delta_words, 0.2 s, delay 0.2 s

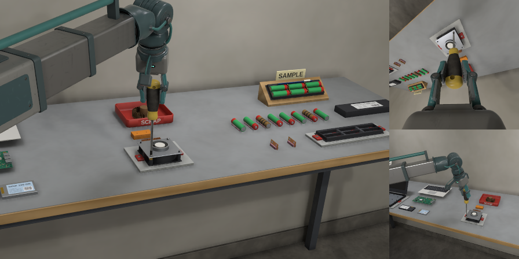R -65 500 1263, 3 95 32, -100 1 5, 33. Camera 1501, 3 42 91, 100 -7 0

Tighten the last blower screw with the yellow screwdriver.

R left 3 down 4 away 3 cw 58 tipleft 1 close 33
